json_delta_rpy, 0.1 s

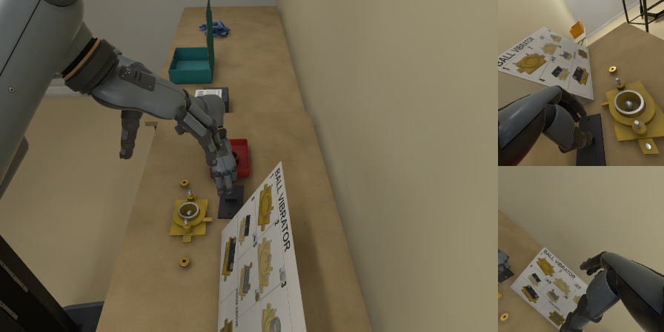R 483 -148 474, 0 0 -100, 100 0 0, 96, tips 17 -13 122, 29 106 123, 6 107 125, -18 107 121. L 550 145 86, 0 0 -100, -28 96 0, 29, tips 17 -25 124, 26 -70 125, 6 -70 125, -13 -40 66. Base. Camera 552 -531 778, 9 73 -68, 99 -13 -1

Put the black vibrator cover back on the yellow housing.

{"left": {"position": {"x": 9.0, "y": 2.8, "z": -2.7}, "rotation": {"roll": -0.2, "pitch": 0.0, "yaw": -6.8}, "grip": 0.33}}
